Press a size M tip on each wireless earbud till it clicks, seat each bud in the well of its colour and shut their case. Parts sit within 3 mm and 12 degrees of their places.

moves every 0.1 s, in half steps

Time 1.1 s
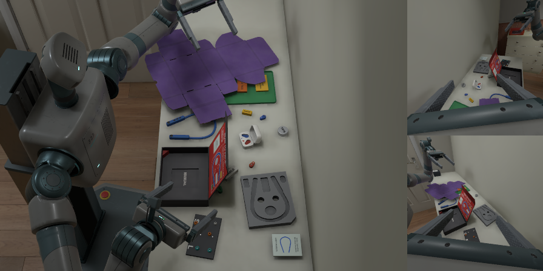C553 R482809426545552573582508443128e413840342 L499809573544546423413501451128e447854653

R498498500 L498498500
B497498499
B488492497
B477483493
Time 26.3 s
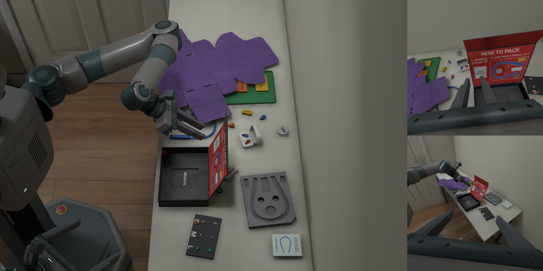C553 R424809398551552568577508436128e347840321 L486850508570571502503500400030e455819591

L485514346e565410351
L487518346500508500500e551400348
L485520346e539400342
L485520348500506498500e526400338
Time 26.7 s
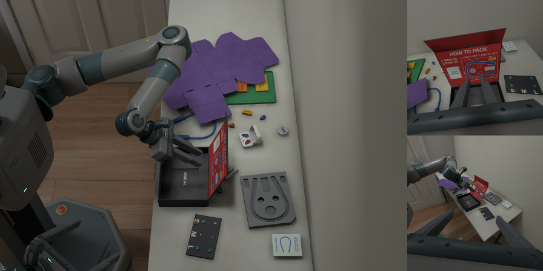C553 R424809398551552568577508436128e347840321 L484853484571571500500500400030e464805567

L483520348500506498500e518422336
L480526351500506498500e507434334
L475540356500506498500e504468338
L473554367498506498500e502502351
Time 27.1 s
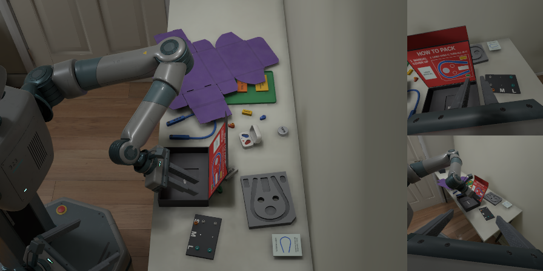C553 R424809398551552569577508436128e347840321 L481858461572570499497501400030e466793541

L471576391498506498500
L473588422
L477584453
L483566477
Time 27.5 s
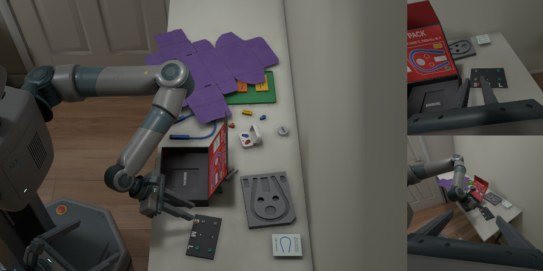C553 R424809398551552569577508436128e347840321 L478869449572569497496500400030e467800524

L490540490
L493520497500502500500
L496506501
hold
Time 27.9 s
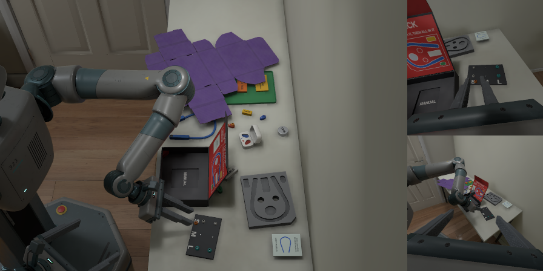C553 R424809398551552569577508436128e347840321 L477874448572569497495500400030e467804522

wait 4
L499498504
hold
hold
hold
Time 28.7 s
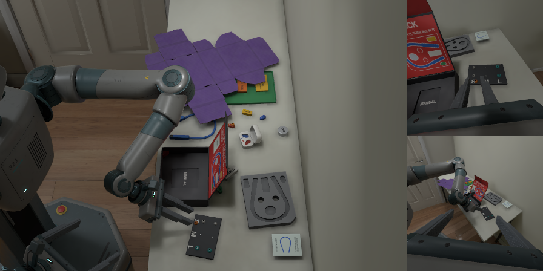C553 R424809398551552569577508436128e347840321 L477874448572570496495500400030e467804522

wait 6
L509506502500500500492
L518514501
L529524501
L533528500498500498500e504516511
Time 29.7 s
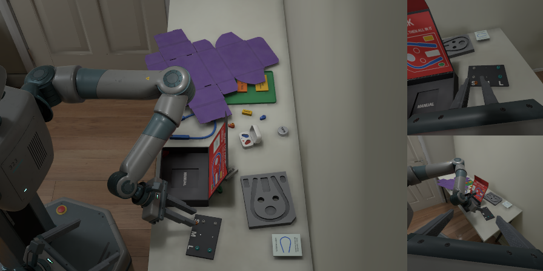C553 R424809398551552569577508436128e347840321 L480877448572570497495501400030e467805523

L525530501
L515528501
L504520501
L500512502
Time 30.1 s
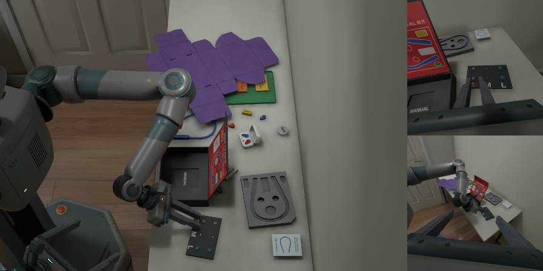C553 R424809398551552569577508436128e347840321 L482881448572569496495500400022e468808524

L500506502
hold
hold
L498500502
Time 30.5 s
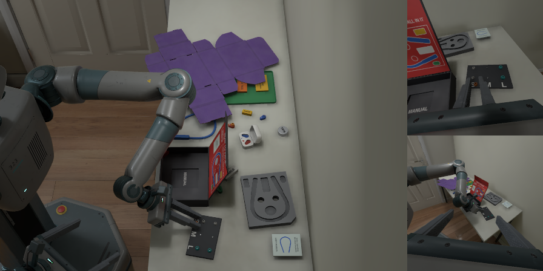C553 R424809398551552569577508436128e347840321 L483882448572569496495500400022e468809524

L498500502500500500486
hold
L498498502
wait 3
L498486502
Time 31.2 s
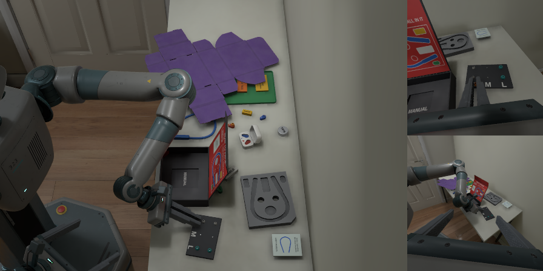C553 R424809398551552569577508436128e347840321 L483882448572569496495500400008e468809523

L498474502
L499462506500502500500
L498452511
L496436523e498454531
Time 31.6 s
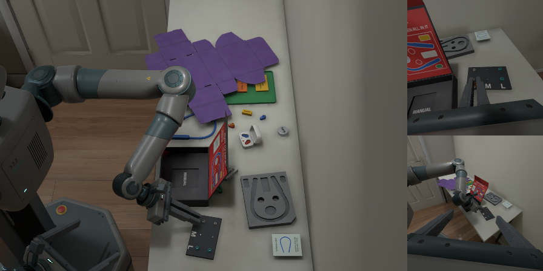C553 R424809398551552569577508436128e347840321 L483878448572569496494500400008e468806525

L497416537500504500500e495440550
L501400557500506500500e492428577
L505392578500506500500
L512396597500506500500
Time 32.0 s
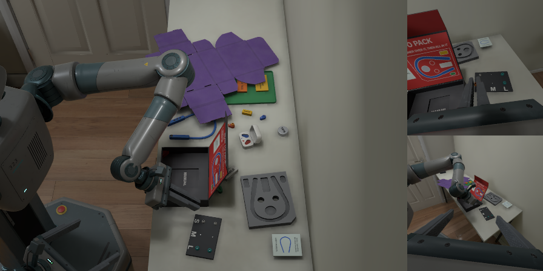C553 R424809398551552569577508436128e347840321 L483864455572569494491500400008e467796535

L519406612500506500500
L524420624500506500500e469458661
L527432631500506500500e461472668
L526440636500506500500e451482672
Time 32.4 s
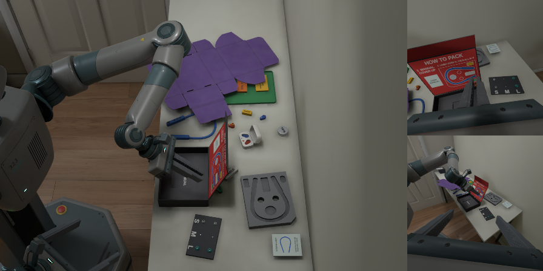C553 R424809398551552569577508436128e347840321 L486851473572569491488500401009e463789558

L525448640500506500500e441496674
L519452641500506500500e431504674
L517456643500506500500e421516672
L513460644500506500500e412526667
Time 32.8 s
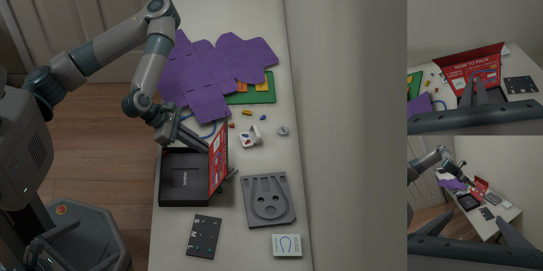C553 R424808398551552569577508436128e347840321 L489844491571569489485500401009e453788585

L513468646500506500500e402540661
L515480646500506500500e395552654
L520496647500506500500e389564643
L529518641500508500500
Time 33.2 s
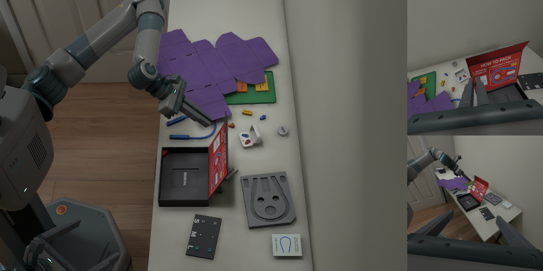C553 R424808398551552569577508436128e347840321 L492840516571569486481499402009e437795610

L539540631500508500500
L553564616502508500500
L566580599500508500500
L576592581
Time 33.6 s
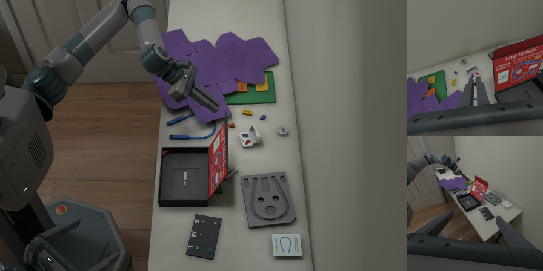C553 R424808398551552569577508436128e347840321 L500848534570570483476499403008e423807625

L586596567500506498500
L593598552
L597598541502504498500e517516491
L597590530e533510480
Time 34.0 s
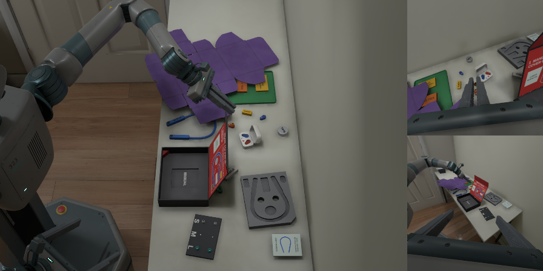C553 R424808398551552569577508436128e347840321 L514863544569570481474499403008e420813627

L591580519500504500500e541506472
L574562512e539504472
L552542506
L531522502
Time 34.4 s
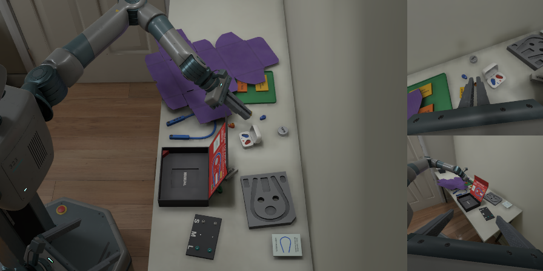C553 R424808398551552568577508436128e347840321 L527874547569570480472499404008e425814624

L515510501500500498500
hold
L500498498
hold
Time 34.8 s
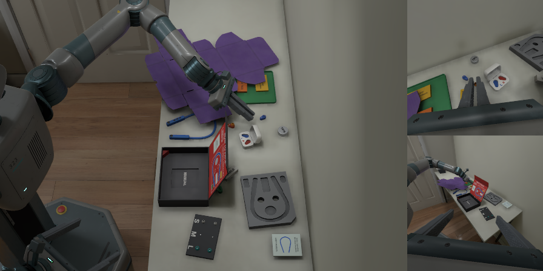C553 R424808398551552569577508436128e347840321 L529876547569569479472499404008e426814623

hold
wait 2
L497496496
hold
hold
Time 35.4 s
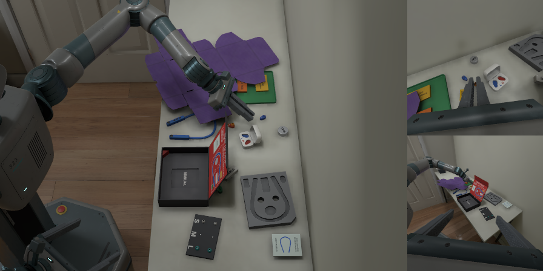C553 R424808398551552569577508436128e347840321 L528875546569569479472499404008e426814623

hold
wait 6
L509500506
L523500514
L546502526502502500500
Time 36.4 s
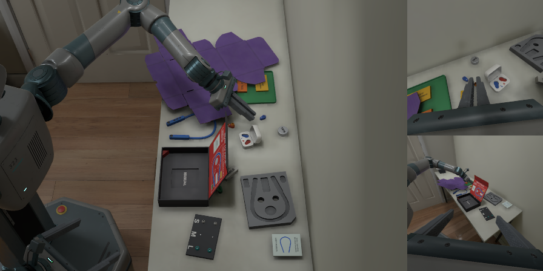C553 R424808398551552569577508436128e347840321 L530876547569569479472499404008e426814623

L562504535
L566506538
L559506534
L539510523500502498500
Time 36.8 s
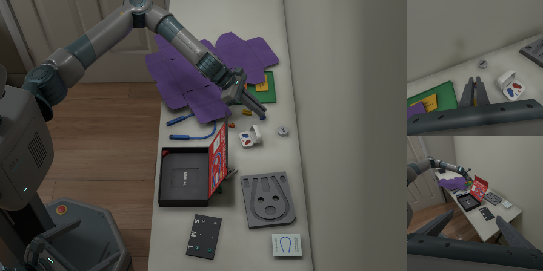C553 R424808398551552568577508436128e347840321 L540877552569570479471500404009e429814621

L521514512
L507516507
L501514504
L498512502
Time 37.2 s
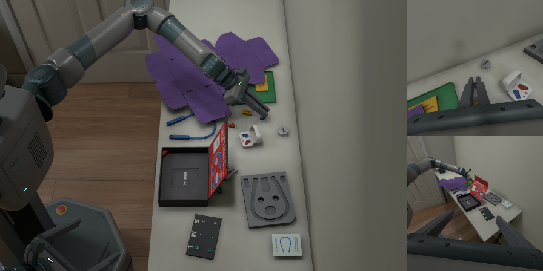C553 R424808398551552569577508436128e347840321 L542879554569569479470500405010e430815620

L498510500
L498506500
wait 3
L498498498500500500496
hold
hold
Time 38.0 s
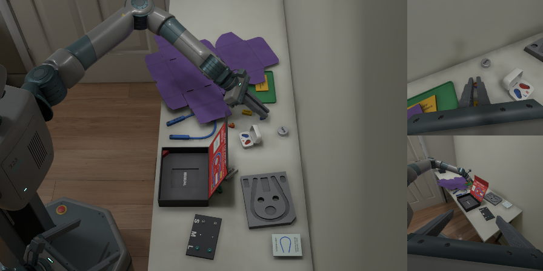C553 R424808398551552569577508436128e347840321 L542881554569569479470500404010e430815620

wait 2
L498502500
L498506500e505496495
L498510500
L498514500
L498518500
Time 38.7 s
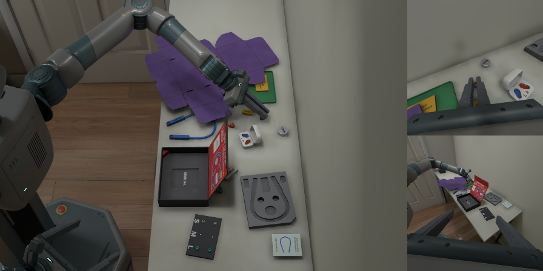C553 R423808398551552569577508436128e347840321 L542881554570569478470500404010e430815620

L498520500
L498522500
hold
hold
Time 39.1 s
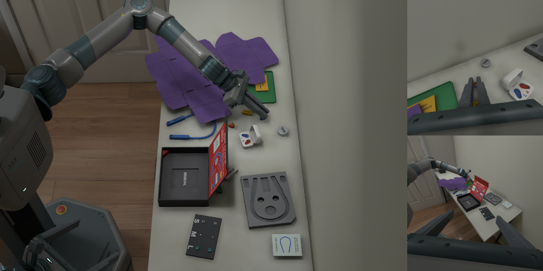C553 R423808398551552569577508436128e347840321 L542881554570568478471500404010e430815620

hold
L498516502
L498508502
L498502502
L498498502
L498496500
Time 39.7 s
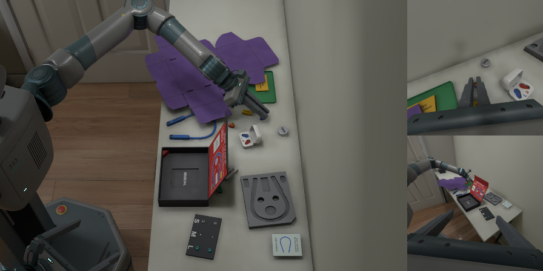C553 R424809398551552569577508436128e347840321 L542881554569569478470500405010e430815620

hold
L498496500
hold
hold
L498486500
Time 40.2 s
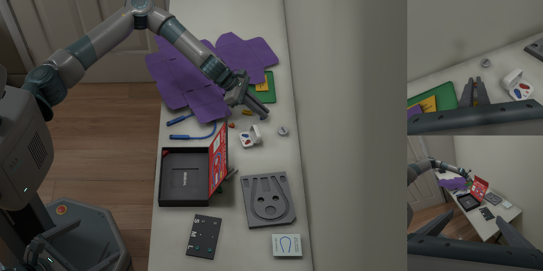C553 R424808398551552569577508436128e347840321 L542881554569569479470500404010e430815620

L498476500
L496468499500504500500
L489468496500508500500
L480474492500520500500
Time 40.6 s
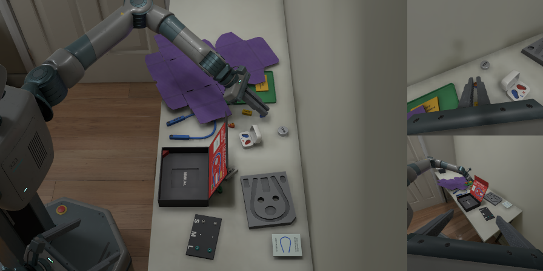C553 R424808398551552569577508436128e347840321 L541877553568569477468500405010e430814620

L471478487500530500500
L462480483500540498500
L455480480500546498500
L449484477500550498500
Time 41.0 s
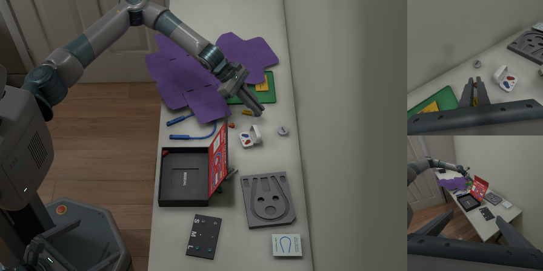C553 R424808398551552569577508436128e347840321 L536874551563569464450500413010e426814624

L445484476498552498500
L443488476498552500500
L443488476498552500500
L443492476500552500500e489502506
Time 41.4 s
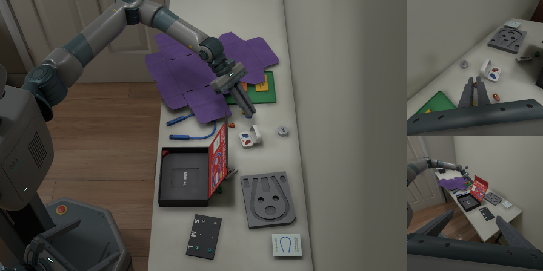C553 R424808398551552569577508436128e347840321 L528873547551569448429500430010e422815626

L445494478500552498500e496502503
L447498479498550498500e500502500
L454500480498546498500
L465500486498536498500
